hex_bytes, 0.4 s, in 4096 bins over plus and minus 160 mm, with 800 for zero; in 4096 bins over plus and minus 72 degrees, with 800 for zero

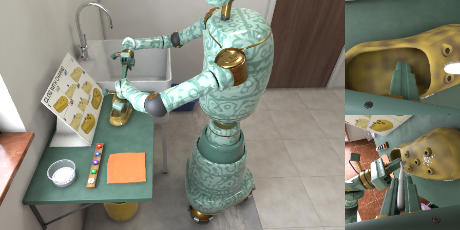R -259 805 1276, -10 49 -87, 2 87 49, 9. L -266 905 1115, -24 91 34, 36 -24 90, 0. Base. Camera 939, 0 64 77, 100 0 0

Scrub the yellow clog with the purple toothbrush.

809844786800800800FF58037FD800800806801FFF800800800
